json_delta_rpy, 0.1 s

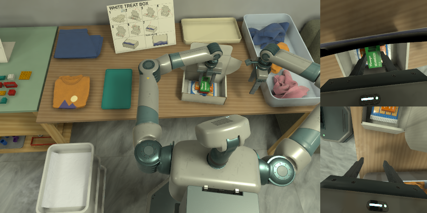R 618 -259 886, 0 1 -100, 100 -1 0, 76. L 649 -10 832, 0 0 -100, -1 -100 0, 54. Base. Camera -260 169 1981, 53 5 -85, 11 -99 1

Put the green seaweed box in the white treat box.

{"left": {"position": {"x": -0.1, "y": 0.7, "z": 0.0}, "grip": 0.39}}
